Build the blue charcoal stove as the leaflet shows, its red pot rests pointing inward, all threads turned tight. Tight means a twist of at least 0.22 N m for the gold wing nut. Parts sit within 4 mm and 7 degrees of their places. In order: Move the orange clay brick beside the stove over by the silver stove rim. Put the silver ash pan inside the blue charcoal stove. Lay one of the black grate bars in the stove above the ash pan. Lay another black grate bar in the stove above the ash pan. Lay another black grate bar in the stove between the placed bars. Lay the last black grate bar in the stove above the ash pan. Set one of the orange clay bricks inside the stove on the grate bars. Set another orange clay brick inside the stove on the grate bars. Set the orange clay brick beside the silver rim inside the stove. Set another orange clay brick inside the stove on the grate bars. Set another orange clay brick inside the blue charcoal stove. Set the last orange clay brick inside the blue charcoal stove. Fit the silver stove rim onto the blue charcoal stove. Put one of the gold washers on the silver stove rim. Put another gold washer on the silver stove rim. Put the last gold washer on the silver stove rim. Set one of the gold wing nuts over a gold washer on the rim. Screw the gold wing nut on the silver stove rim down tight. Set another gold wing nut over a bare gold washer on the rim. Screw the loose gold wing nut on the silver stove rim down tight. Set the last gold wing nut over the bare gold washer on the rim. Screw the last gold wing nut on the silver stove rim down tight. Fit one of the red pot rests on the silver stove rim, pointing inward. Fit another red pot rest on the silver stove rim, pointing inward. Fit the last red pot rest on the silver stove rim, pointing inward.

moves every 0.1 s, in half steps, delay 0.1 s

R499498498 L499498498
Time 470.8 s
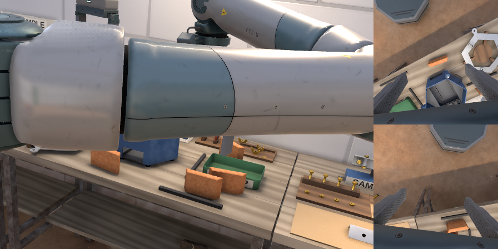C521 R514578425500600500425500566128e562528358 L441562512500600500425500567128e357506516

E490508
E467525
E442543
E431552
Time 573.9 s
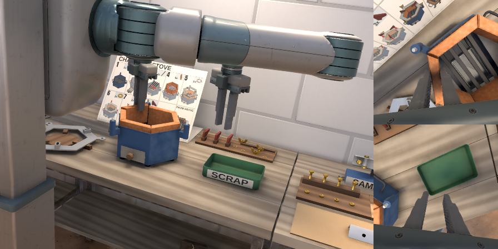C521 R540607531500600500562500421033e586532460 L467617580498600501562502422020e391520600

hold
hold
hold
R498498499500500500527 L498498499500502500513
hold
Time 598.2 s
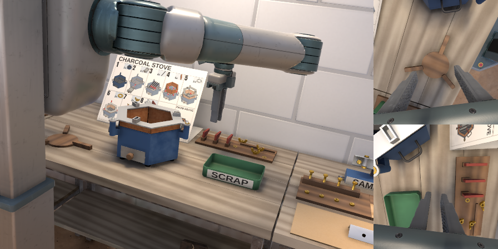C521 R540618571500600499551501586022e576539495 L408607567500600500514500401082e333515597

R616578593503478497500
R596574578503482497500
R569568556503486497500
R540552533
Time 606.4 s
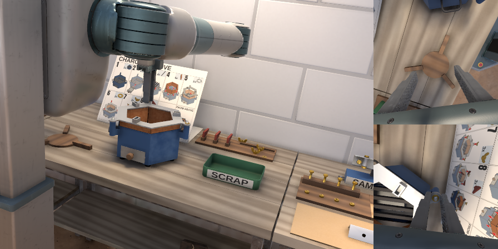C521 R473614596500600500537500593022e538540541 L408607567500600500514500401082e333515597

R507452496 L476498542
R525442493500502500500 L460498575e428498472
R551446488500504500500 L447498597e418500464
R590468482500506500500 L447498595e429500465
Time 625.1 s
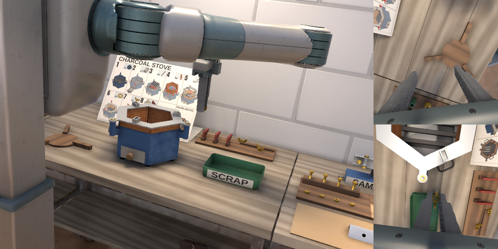C521 R520601551501600501540499592015e579532489 L398607587500600500514500401082e316516590

R447466473
hold
R488492493
hold
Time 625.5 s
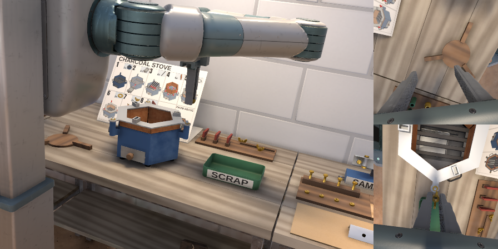C521 R512596547500600500537500593015e577529494 L398607587500600500514500401082e316516590

hold
hold
R499516498
R499534498
R501554498
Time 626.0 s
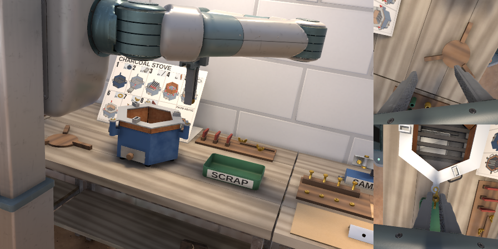C521 R511597547500600500537500593015e577529494 L398607587500600500514500401082e316516589

R501562498
R501560498502500499500
R501552498
R499536498
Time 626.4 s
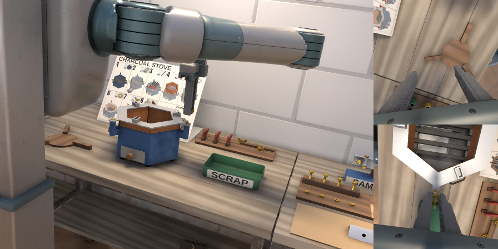C521 R512606547500600499537500593015e577535494 L398607587500600500514500401082e316516589

hold
hold
hold
hold
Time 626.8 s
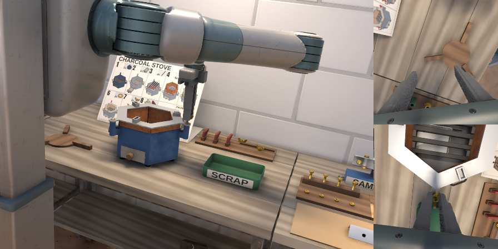C521 R512610548500600500537500593015e577537494 L398607587500600500514500401082e316516589

hold
hold
R499498496
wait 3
R501502498
R501504498498500501500
R501508498
R499508498500508500500
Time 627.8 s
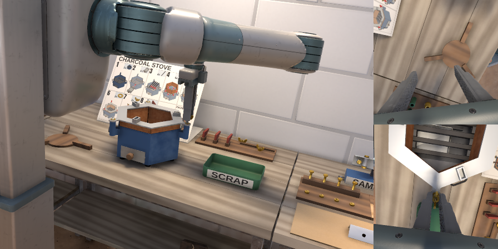C521 R512610547500600500537500593015e577538494 L398607587500600500514500401082e316516589

R499506498500546500500e495504505
R499506498499590498500
R499502498499626498500
R499502498499644498500e499510502
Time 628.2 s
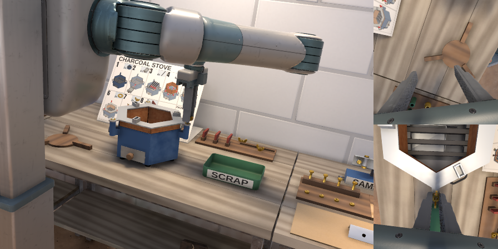C521 R512611547500600499553500585015e577538494 L398607587500600500514500401082e316516590

R500502500502652499500
R500502500502654499500
R500502500501656498500e500512500
R502502499501648498500
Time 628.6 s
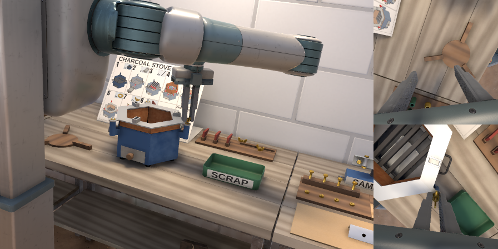C521 R512611547500600499597500523015e577540494 L398607587500600500514500401082e316516590

R502496499501610498500
R502492499
hold
R502490499501512498500
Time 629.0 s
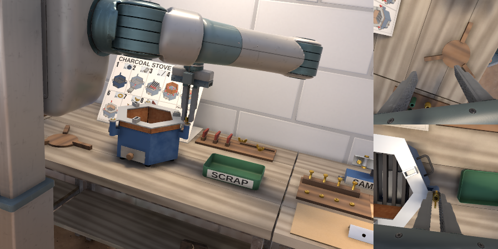C521 R511611547500600499591500460015e577541493 L398607587500600500514500401082e316516590

hold
hold
hold
hold
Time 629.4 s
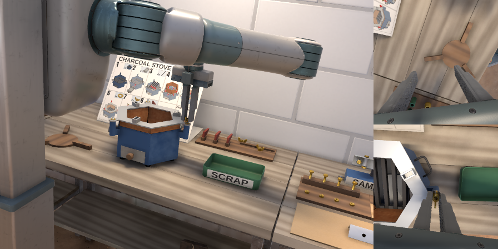C521 R511611547500600499589500455015e577541494 L398607587500600500514500401082e316516590

R502492499500500500531
hold
hold
hold
R501496498
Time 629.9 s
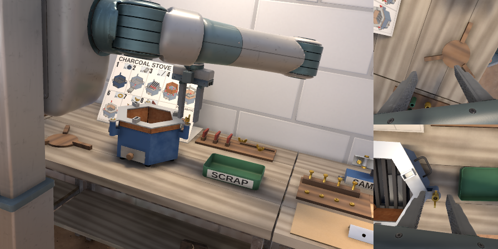C521 R512610547500600499589500455046e577541493 L398607587500600500514500401082e316516590

R505492495
R511488493502500499500
R513490488
R520494497502496499500
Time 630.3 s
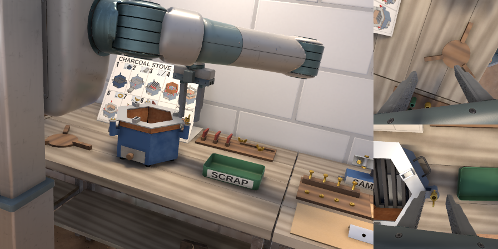C521 R513609547500600499589500455046e577540493 L398607587500600500514500401082e316516590

R525496514500492500500
R532498527500488500500
R538498527500484500500
R540498512500484500500
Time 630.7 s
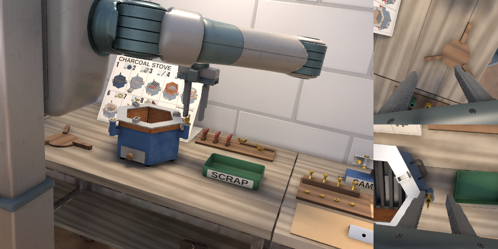C521 R517609549500600500592500460046e578540490 L398607587500600500514500401082e316516590

R540498493502482499500
R533498475502482499500
R522500459502482499500
R507500450499482498500e513492465
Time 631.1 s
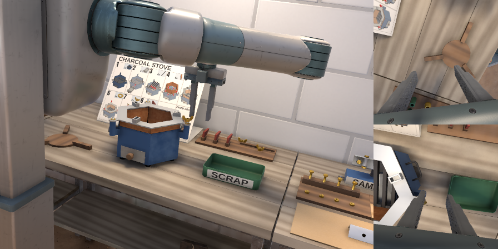C521 R522609548500600500595500468046e580539487 L398607587500600500514500401082e316516590

R492500446499482498500
R477500452498482499500
R466498466500484500500
R460498484500484500500
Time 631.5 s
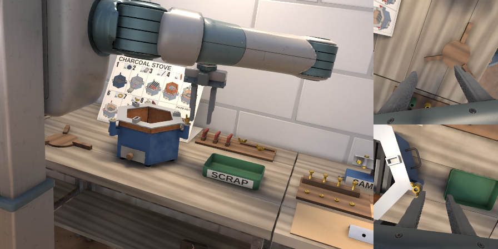C521 R521609541501600500597499478046e581538482 L398607587500600500514500401082e316516590

R459498503500482500500
R465498522498482501500
R471498539498482501500
R483498552501482502500
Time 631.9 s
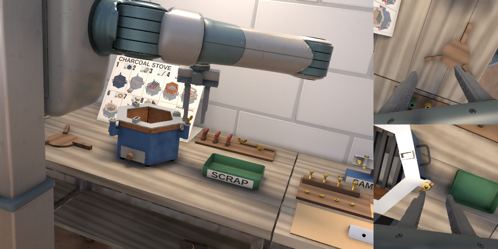C521 R516609543501600500599499487046e579539488 L398607587500600500514500401082e316516590

R497498559501482502500
R514498558502484501500
R528498548502484499500
R535498530502484499500
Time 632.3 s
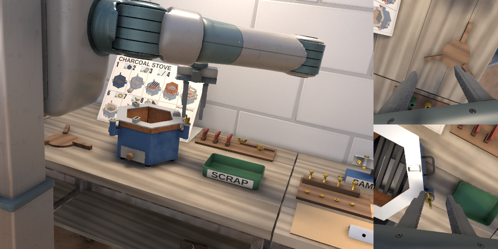C521 R516609550500600499600500495046e578539492 L398607587500600500514500401082e316516590

R539498508502482499500
R540498487502482499500
R535498470500482500500e516488460
R525500456500484500500
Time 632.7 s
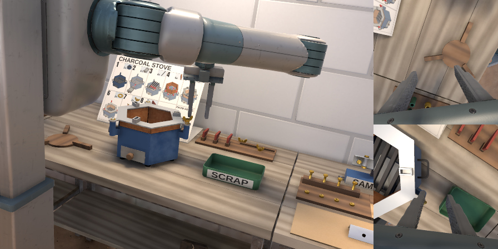C521 R522609552500600500600500506046e579539488 L398607587500600500514500401082e316516590

R511500447500482500500
R496500447499482498500
R479498454499482498500
R467498471500482500500
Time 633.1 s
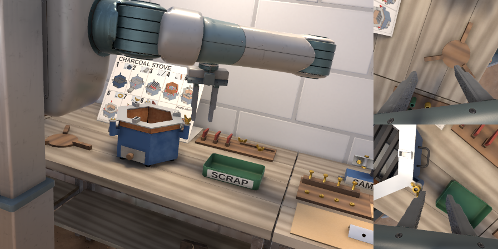C521 R523609544500600500599500515046e581538483 L398607587500600500514500401082e316516590

R460498488498482501500
R456500508498482501500
R457500526498482501500
R466498542500484500500
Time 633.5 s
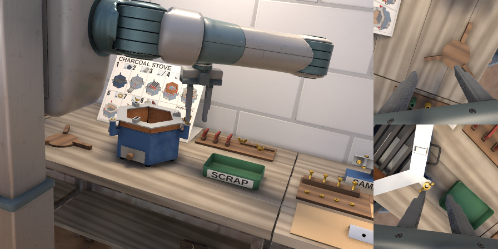C521 R518609544501600500597499523045e580538486 L398607587500600500514500401082e316516590

R475498554501484502500
R491498558502484501500
R506498554502484501500
R521498540502482499500
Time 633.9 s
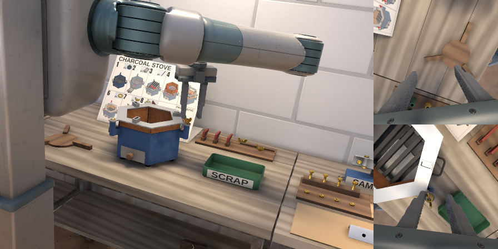C521 R514609551500600499595500532046e577539494 L398607587500600500514500401082e316516590

R533498522502482499500
R538498504502482499500
R541498483502484499500
R533500475500486500500
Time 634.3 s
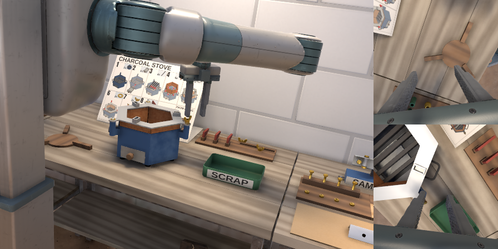C521 R518609555500600500591500541046e577539494 L397607587500600500514500401082e316516589

R520500476
hold
L499498498
hold
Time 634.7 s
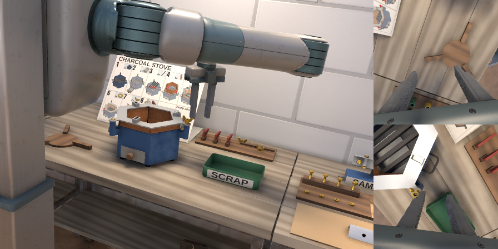C521 R522609552500600500589500545046e579538489 L398607587500600500514500401082e316516590

hold
R505498482499494498500
R508498469500488500500
R503498458500484500500e511490472
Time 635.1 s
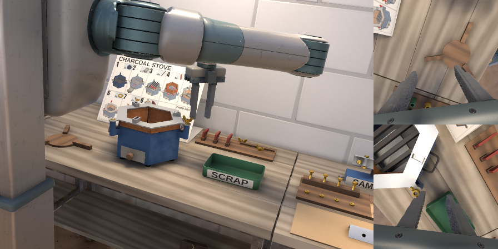C521 R522609551500600500589500546046e579538489 L398607587500600500514500401082e316516590

R491498459500484500500e507494481
R475498469500484500500e499496502
R460498484500482500500
R452500500500482500500
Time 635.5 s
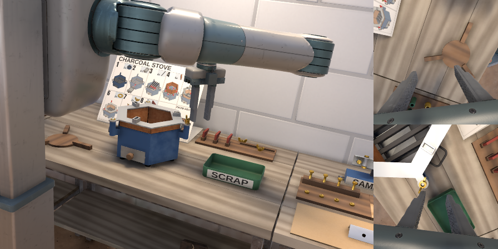C521 R521609546500600500584500554045e580537485 L398607587500600500514500401082e316516589

R449500518498482501500
R454500535498482501500
R463498547500482500500
R477498554501484502500
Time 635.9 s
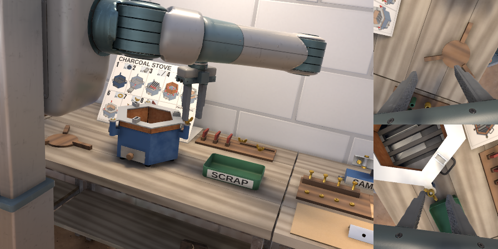C521 R514610549501600499579500562046e578538492 L398607587500600500514500401082e316516590

R493498550502484499500
R512498538500484500500
R530498525502482499500
R542498509502482499500
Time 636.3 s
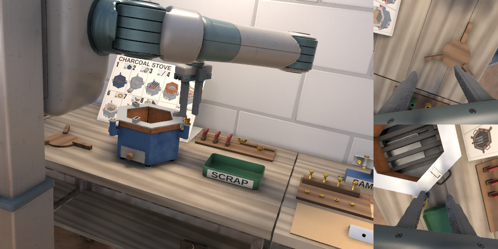C521 R513610557500600499572500570046e575538498 L397607587500600500514500401082e316516590

R548498493502482499500
R545498475502482499500
R540498462500482500500
R525498454500482500500
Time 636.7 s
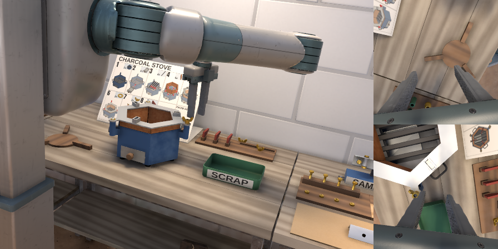C521 R519610556500600500566500575046e577538494 L398607587500600500514500401082e316516590

R506500455500482500500
R485500460500484500500e503498489
R469500471500482500500e499496504
R455500485498484501500
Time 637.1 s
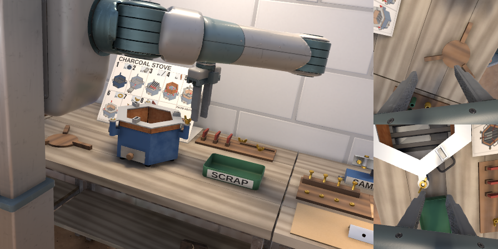C521 R521610550500600500558500581045e579538488 L398607587500600500514500401082e316516590

R446498498498482501500
R444498515500482500500
R448498529500482500500
R459498540500482500500
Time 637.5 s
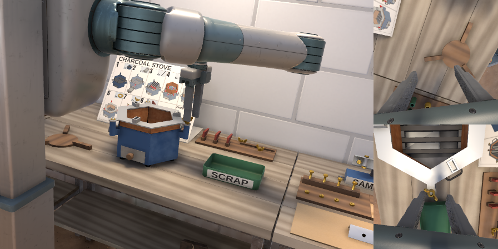C521 R512610550500600500549500587046e577538495 L398607587500600500514500401082e316516590

R475498546500484500500
R497498542500484500500
R516498535502484499500
R535498524502484499500
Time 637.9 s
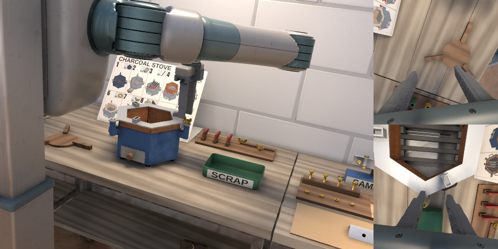C521 R509610556500600499542501591046e574538501 L398607587500600500514500401082e316516590

R546498510502482499500
R552498494502482499500
R548498479500482500500
R539498467500482500500
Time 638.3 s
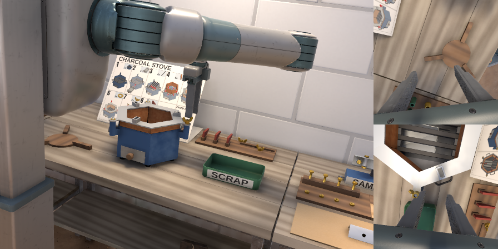C521 R516610558500600500534500594046e575538498 L397607587500600500514500401082e316516589

R522498459500482500500
R501498458500482500500
R481500462500482500500
R464500473500482500500e495498512
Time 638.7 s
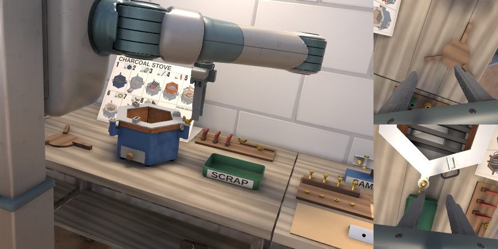C521 R519610553500600500524500597045e578537492 L398607587500600500514500401082e316516590

R454500481500482500500
R457498480500472500500
R468500475498462501500
R482508478498452501500
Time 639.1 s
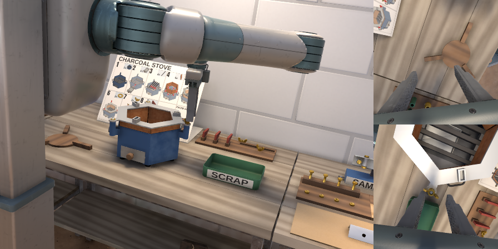C521 R513610549501600500513499599046e577537493 L398607587500600500514500401082e316516590

R492514486498450501500
R498514492500462500500
R499510496
hold
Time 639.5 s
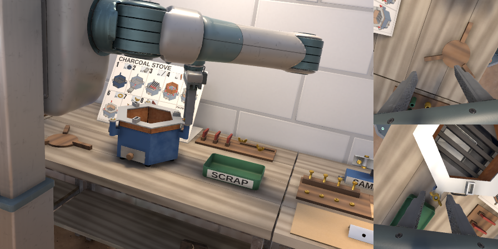C521 R512612547500600500489500599046e577538494 L398607587500600500514500401082e316516590

hold
hold
hold
R499498498500500500469
hold
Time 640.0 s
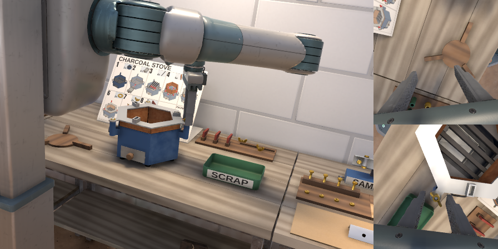C521 R512612547500600500486500599046e577538494 L398607587500600500514500401082e316516590

hold
hold
R499498496500524500500
R499498496500566500500e499502502
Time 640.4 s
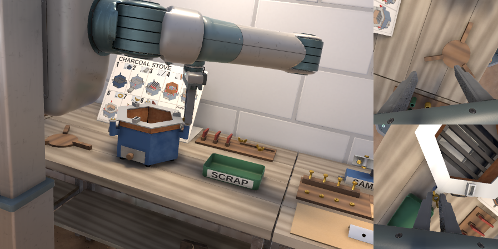C521 R512612547500600500487500599015e577538494 L398607587500600500514500401082e316516590

R499498496500604500500
R499498496500630500497
R499498498500640500509
R499498498500644500500e500510500
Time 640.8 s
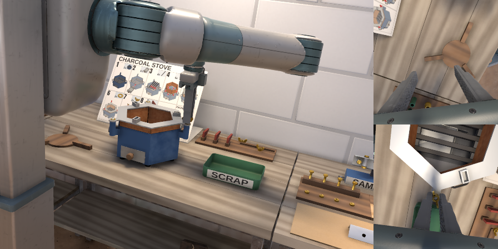C521 R512612547500600500538500592015e577539494 L398607587500600500514500401082e316516590

R499498498500644500490
R501498498500646500509
R501498498500646500510
R501498498500648500497e499510498
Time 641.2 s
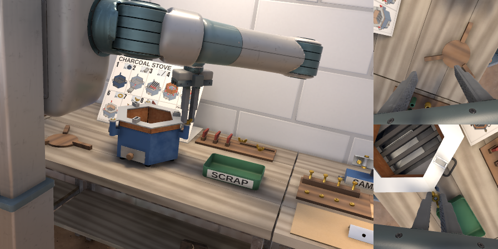C521 R512612547500600500592500540025e577541493 L398607587500600500514500401082e316516589

R499498498502624499500
R500498500502584499500
hold
R500498500500520500492
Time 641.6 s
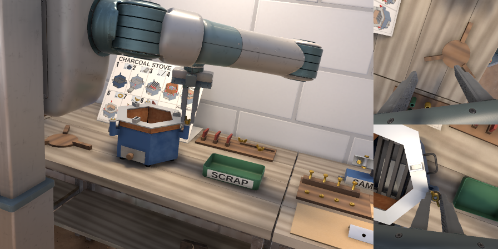C521 R512612547500600500598500482020e577542493 L398607587500600500514500401082e316516589

hold
hold
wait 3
R500498500502508499510
hold
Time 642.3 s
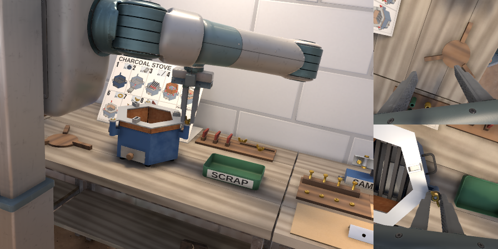C521 R512612547500600500598500479020e577542493 L398607587500600500514500401082e316516590

hold
hold
R499488498
R499466498
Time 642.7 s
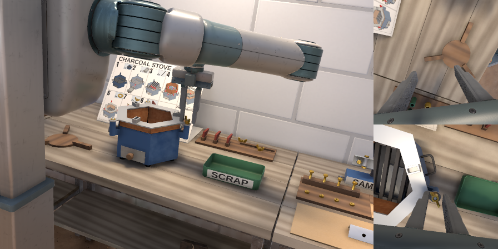C521 R512612547500600500597500476030e577542493 L398607587500600500514500401082e316516590

R505448505500496500500
R516440512500488500500
R533452529500476500500
R552472548500462500500
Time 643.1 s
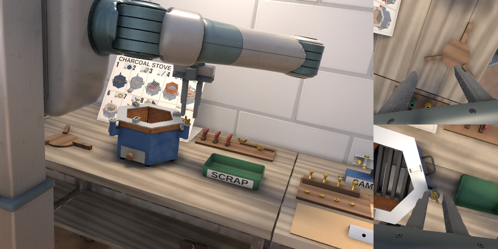C521 R513606548500600500597500478030e577539493 L398607587500600500514500401082e316516590

R572500568499446498500
R588528582499434498500e498500507
R599548591500428500500e493508514
R605558596500424500500e489514522
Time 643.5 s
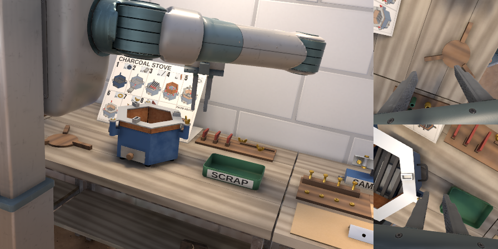C521 R522604557500600500600500502030e578538493 L398607587500600500514500401082e316516590

R607560597502422499500
R608562599504422499500
R610564599504422499500
R608564599504420499500
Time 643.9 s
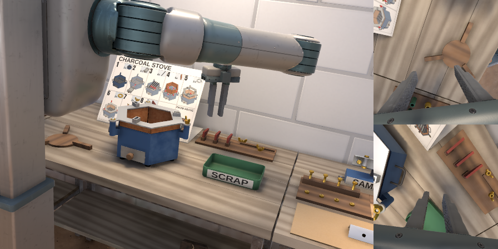C521 R541615574499600499588501547030e575541498 L398607587500600500514500401082e316516589

R607564597501420498500
R605564598501422498500
R600560593503426497500
R591554585503432497500
